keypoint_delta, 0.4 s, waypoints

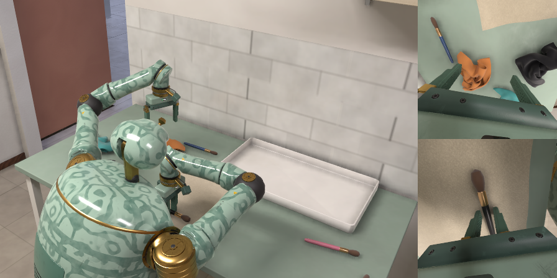R -109 957 1155, -1 100 -1, -56 -1 -83, 26. L -166 791 1493, 0 100 -1, -83 -1 -55, 110. Base. Camera 972, 1 50 87, 100 -2 0

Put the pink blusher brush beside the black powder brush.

R510462495503500504498500497 L500500501514500481486500517 B500500500
